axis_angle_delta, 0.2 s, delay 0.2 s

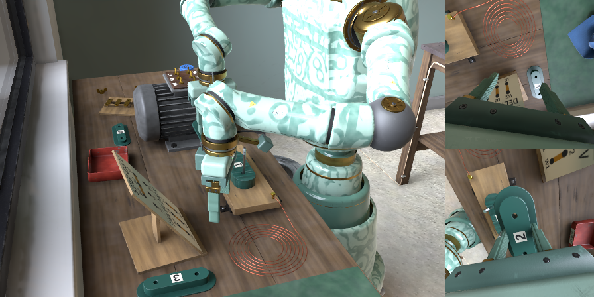R 425 97 179, 0 0 -100, 100 0 0, 46. L 487 378 159, 0 -1 -100, 48 88 -1, 88. Base. Camera 704 1112 716, -25 -83 -49, -96 29 0

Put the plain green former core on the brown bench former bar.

right position: 0.0 0.0 0.0; gripper: 3.6
left position: 6.5 4.3 -3.2; rotation: 0.01 -0.02 1.00 16.8
base: 0.0 0.0 0.0
